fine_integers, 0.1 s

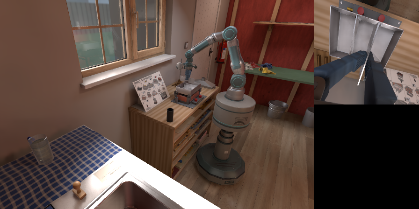R 272 402 227, 1 0 -100, -75 66 -1, 2. Base. Camera -1339 846 822, 87 -7 -48, -8 -100 1
27249,40244,22746,-12845,28537,-112,206,0,0,0

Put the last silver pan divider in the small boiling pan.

24685,40405,21303,-12898,28629,-46,0,6,4,1
